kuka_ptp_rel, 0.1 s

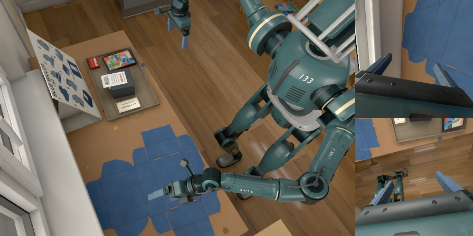R joints -8 117 19 106 118 -91 22, 373 -404 324, 0 0 -100, 0 -100 0, 110. L joints 82 29 -92 68 64 -38 -54, 713 132 150, 69 -27 -67, -66 15 -74, 110. Torso joints 397. Base. Camera 865 383 1156, -30 -44 -85, -88 48 6

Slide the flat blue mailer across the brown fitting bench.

L: PTP_REL {A1 -0.42, A2 0.39, A3 0.13, A4 -0.52, A5 2.87, A6 -3.56, A7 0.03}
